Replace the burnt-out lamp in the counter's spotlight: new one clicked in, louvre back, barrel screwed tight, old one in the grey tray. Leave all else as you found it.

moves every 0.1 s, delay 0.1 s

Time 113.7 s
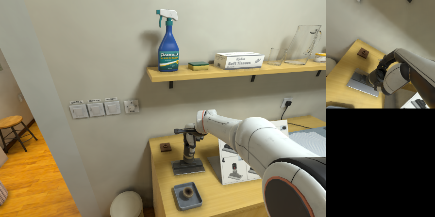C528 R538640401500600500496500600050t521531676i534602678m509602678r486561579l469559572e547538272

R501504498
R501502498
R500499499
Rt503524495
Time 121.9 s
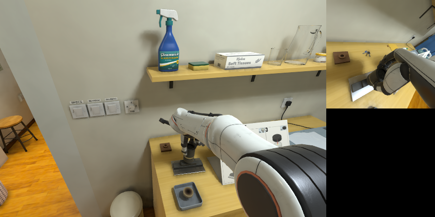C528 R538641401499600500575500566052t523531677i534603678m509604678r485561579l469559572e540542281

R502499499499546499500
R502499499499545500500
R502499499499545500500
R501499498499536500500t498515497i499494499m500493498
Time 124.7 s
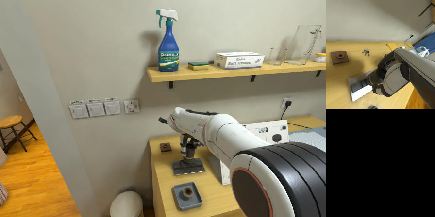C528 R538642401501600498554501584067t521522677i534610678m509610678r486557587l469556579e542540277

R500498498501472501500l501498504
R501498498501474501500r500500503
R501498499501477501500r499501502l500501502
R501498499501480502500r499501502
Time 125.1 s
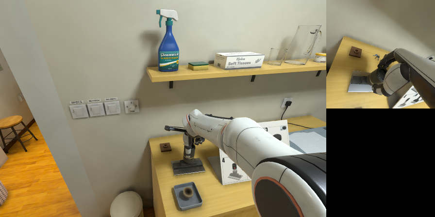C528 R537641401501600499517501599067t521522677i534610678m509610678r486556592l470554583e545539273

R501499499501481502500l500501502
R502499499501481501500r500501501
R501499499501481501500r500500501
R501498499500480501500
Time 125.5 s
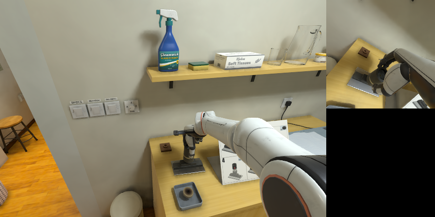C528 R537641401501600500488500599067t521522677i534610678m509610678r486557593l469555585e547539273

R501499499500480501500
R501499499500480501500
R500499499500480501500
R501498499500479502500
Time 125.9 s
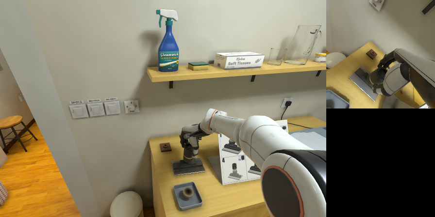C528 R537641401501600500459501591067t521522677i534610678m509610678r486557594l469555585e549540276

R501499499500474502500
R501499499500470501500
R501500500500467501500
R501500499499461501500
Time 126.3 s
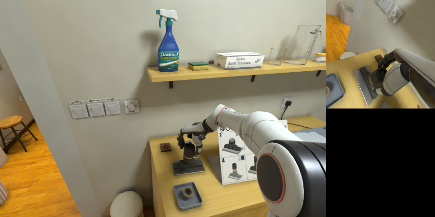C528 R537641401501600501424500565067t521523677i534610678m509610678r486557594l469555585e553544286

R502500499499456501500
R502500500499454501500
R502500500498455501500t500502500i500499500m500498500
R501500500498470501500t500507500i500493500m500493500
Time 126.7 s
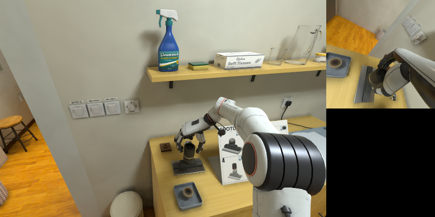C528 R538641401500600502400500504066t521523677i534610678m509610678r486557594l469555585e556555303

R500500499t500512500i500488500m500488500
R500499498498512500500t500501500i500499500m500499500
R499499498499532500500t500504499i499500500m500498499r500500499l501500499
R500499498500543500500t501511498i499498499m499497498r500500496l501501496
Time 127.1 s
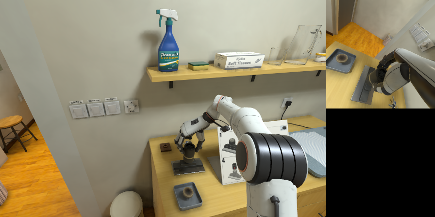C528 R538642401500600500401501516056t521527677i534605678m509605678r486557594l470555585e556553301

R500498498501546500500t502516497i499494499m499493498
R500498499502544500500r500500496l501501496
R499498499502539500500t501514498i500493499m500491498r500500496l501501496
R499497499502534500500r500500496
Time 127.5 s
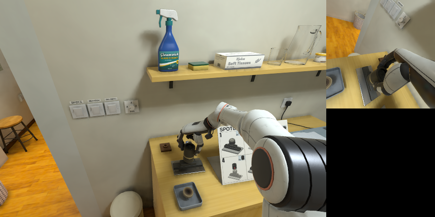C528 R538642401500600498430501572052t521530676i533603678m509604678r486557588l470557580e552543285

R500497499502531500500r500501496l500501497
R500498499502526499500t501515497r500501496l500501497
R500498499501521499500
R500498499501520499500i499494499r500501496l500501497
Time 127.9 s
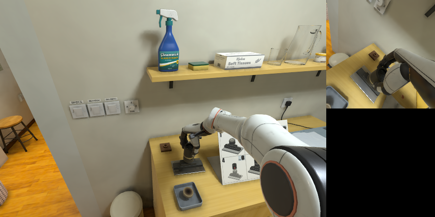C528 R537642401499600499468501595052t521530676i534602678m509604678r486558583l470558575e549540276

R500498499501520499500
R500498499501519499500
R500498499501519499500r499502498l500501498
R500498499501519499500
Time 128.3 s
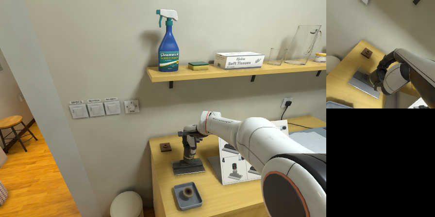C528 R537642401499600500493500600052t521531676i534602678m509604678r486559581l469559573e547539273

R500498499500519499500
R500498499500519499500
R500498499500520499500
R500498499500523499500
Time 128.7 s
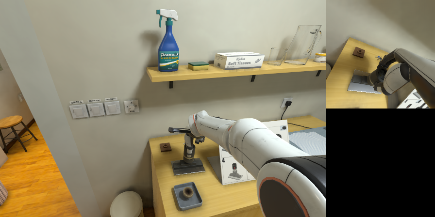C528 R537642401499600500523501597052t521531676i534603678m509604678r486560580l469560572e545539272

R501498499500526499500
R501497500500528499500
R501498500500533499500
R501498500500541499500
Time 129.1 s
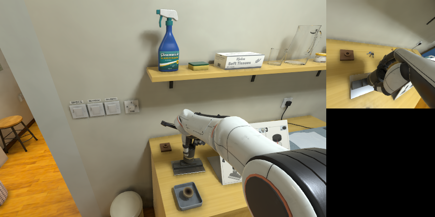C528 R537642401499600500562501579052t521531676i534602678m509604678r486560580l469560572e542540277

R501497500499545499500
R501498500499546499500
R501498500499546499500
R501498499499546499500
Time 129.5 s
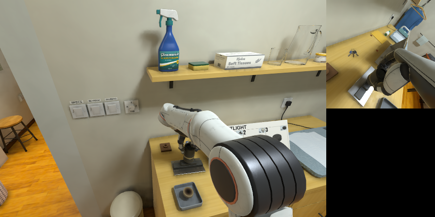C528 R538642402499600501598500521052t521530676i534602678m509604678r486560580l469560572e535549293

R501498499499538500500
R501498499498521500500
hold
hold
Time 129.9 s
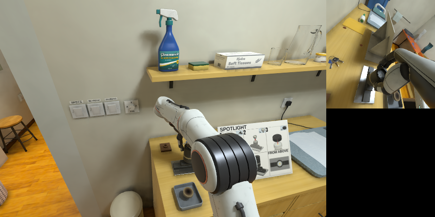C528 R538642402500600500599500486052t521530676i534602678m509604678r486560580l469560572e532556303

hold
Rt500508499i499496500m500494499r500501500
R501498498500499500500t500501500i500499500m500499500r500501500
Rt500499500i500501500m500501500r500499500
R500498498500496500500t500499500i500502500m500502500r500499500
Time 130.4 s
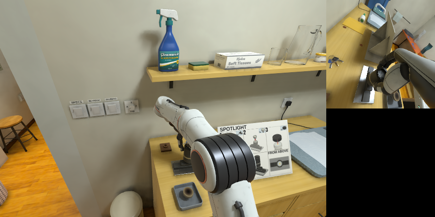C528 R538642402500600500599500487054t522529677i534603678m509604679r486560580l469560572e532556303

R500498499500480500500t499499500i500502500m500502500
R500498498500464500500t499498500i500503500m500503500
R501498497501456500500t500494500i500505500m500505500r500499503l501498503
R500499498501454501500r500499505l500498505
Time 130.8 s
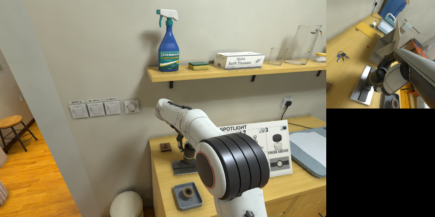C528 R538642402500600499597500524059t521527677i534606678m509607679r486559580l469559572e535547291

R500499498501453501500i500503500m500502499r500499505l501497508
R500498497501453500500t500499500r500499509l501498507
R500498497501459500500l501500504
R501498498501467501500r500499506l501500502
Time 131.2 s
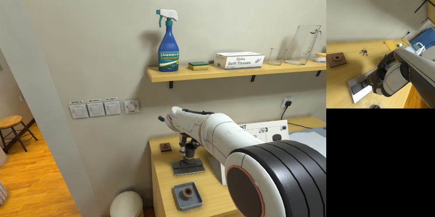C528 R537642401501600498559501581067t521522677i534610678m509610678r486557589l469556581e542540277

R501499498501473502500r500500503l500500503
R501499498501474502500r500500502
R501498498501477501500
R502498498501479501500r500500501
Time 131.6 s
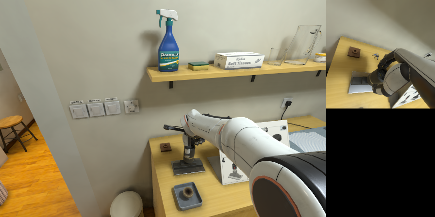C528 R537642401501600499521501598067t521523677i534610678m509610678r486557593l469556584e545539273

R502499499501481501500
R502499499501482501500
R501499499500481501500
R501499499500480501500
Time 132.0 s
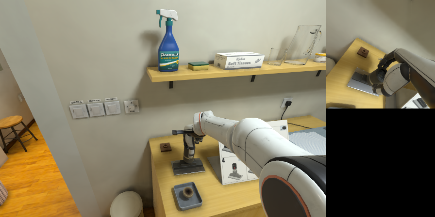C528 R537641401501600500492500600067t521523677i534610678m509610678r486557594l469556584e547539273

R501500499500480502500
R501500498500480502500
R501499499500480501500
R501499499500479501500
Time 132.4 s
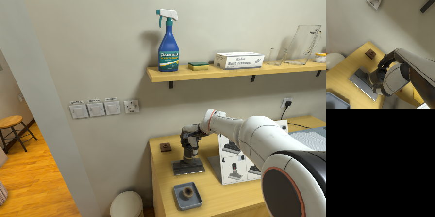C528 R537641401501600500462500593067t521523677i534610678m509610678r486557594l469556584e549540276

R501500499500475501500
R501500499500470501500
R501500499499467501500
R501500499498462501500
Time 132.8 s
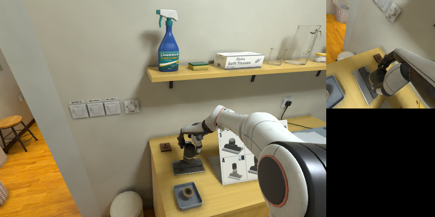C528 R537641401501600501428500570067t521523677i534610678m509610678r486557594l469556584e553544286

R502500499498457501500
R502500499498455501500
R502500499498455501500t500501500i500499500m500499500
R501500499498469501500t500507500i500493500m500494500
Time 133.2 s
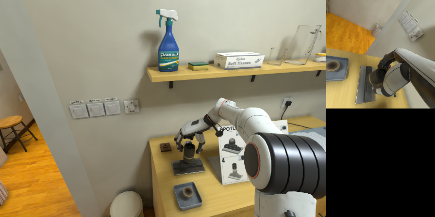C528 R538641401501600502401501513067t521523677i534610678m509610678r486557594l469556584e556555303

R500501499498490501500t500512500i500488500m500488500
R500500498498513500500t500512500i500489500m500489500
R500499498499532500500t500503500i500499500m500500499r500500499l501500500
R500499498500542500500t502508498i499499499m500500499r500500496l501500497
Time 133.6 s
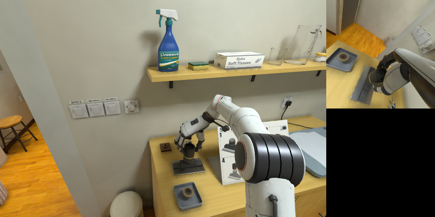C528 R538641401501600500401501516053t520528677i534602679m509603678r486557594l469556584e556553301

R500500498501545501500t502514497i499496498m500497498l501501496
R500499498501544501500m500495499r500500496
R499498498502538500500t502515498i499492499m500492499r500500496l501501496
R499498499502534499500r500500496
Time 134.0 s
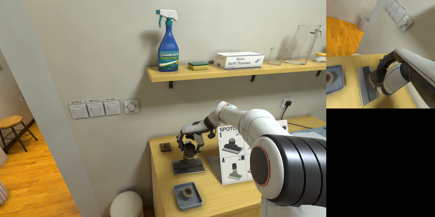C528 R538642401500600498426501567052t521530676i534603678m509604677r486557589l470557580e552543285

R499498499502531499500r500501496l501501497
R499499498501526499500r500501496l500501497
R500499498501522499500t502515497r500501496l500501497
R500499498501520499500
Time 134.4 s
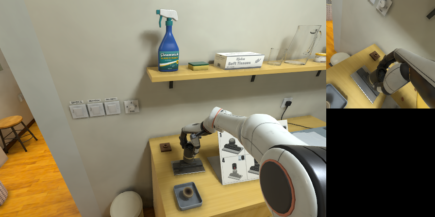C528 R538642401500600499461501592052t521530677i534602678m509603678r486558584l470558576e549540276

R500499498501520500500r499501497l500501497
R499499499501519500500
R499499499500519499500
R499499499500519499500r500502499l500500499
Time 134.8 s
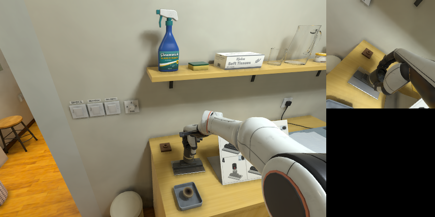C528 R537642401499600500489500599052t521530677i534602678m509603678r486558581l469559573e547539273

R499499499500519499500
R500499499500519499500
R500499499500520499500r499502499
R499499499500523499500
